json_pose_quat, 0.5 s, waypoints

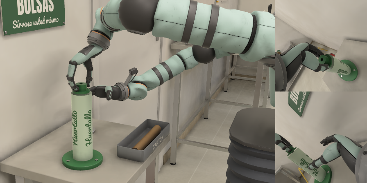R 615 63 157, -18 98 1, 98 18 -1, 76, tips 12 -5 105, 18 83 105, 4 84 105. L 588 193 235, 0 0 -100, -37 -93 0, 31, tips 12 -18 105, 18 -62 106, 3 -61 106. Base. Camera 75 1046 519, 36 -89 -29, -92 -38 2
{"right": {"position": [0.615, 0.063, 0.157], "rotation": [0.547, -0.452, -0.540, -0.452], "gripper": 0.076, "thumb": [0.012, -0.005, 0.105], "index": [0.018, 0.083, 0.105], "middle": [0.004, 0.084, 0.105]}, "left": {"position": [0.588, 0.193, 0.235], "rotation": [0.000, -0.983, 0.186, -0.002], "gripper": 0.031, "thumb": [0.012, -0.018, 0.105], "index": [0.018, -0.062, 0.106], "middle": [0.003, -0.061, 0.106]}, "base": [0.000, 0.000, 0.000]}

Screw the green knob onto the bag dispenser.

{"right": {"thumb": [0.013, -0.006, 0.105]}, "left": {"position": [0.588, 0.194, 0.235], "rotation": [0.000, -0.993, 0.122, -0.001], "gripper": 0.010, "thumb": [0.015, -0.037, 0.099], "index": [0.017, -0.048, 0.102], "middle": [0.004, -0.054, 0.103]}}
